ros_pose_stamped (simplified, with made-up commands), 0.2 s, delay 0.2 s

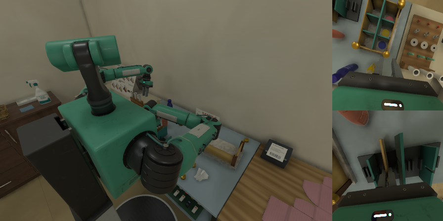R 375 172 68, -1 0 -100, 1 -100 0, 5. L 560 470 183, -31 -3 -95, -9 100 0, 24. Base. Camera -91 -458 772, 57 60 -56, 70 -71 -6
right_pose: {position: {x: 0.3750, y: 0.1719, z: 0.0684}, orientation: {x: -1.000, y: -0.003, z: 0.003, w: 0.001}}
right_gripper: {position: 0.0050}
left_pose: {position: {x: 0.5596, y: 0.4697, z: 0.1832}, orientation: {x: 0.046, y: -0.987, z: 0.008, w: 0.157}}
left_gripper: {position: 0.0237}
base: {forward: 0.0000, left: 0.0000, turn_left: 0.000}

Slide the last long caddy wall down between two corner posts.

right_pose: {position: {x: 0.3751, y: 0.1719, z: 0.1094}, orientation: {x: -1.000, y: -0.003, z: 0.003, w: 0.001}}
right_gripper: {position: 0.0000}
left_pose: {position: {x: 0.5596, y: 0.4695, z: 0.1833}, orientation: {x: 0.046, y: -0.987, z: 0.008, w: 0.157}}
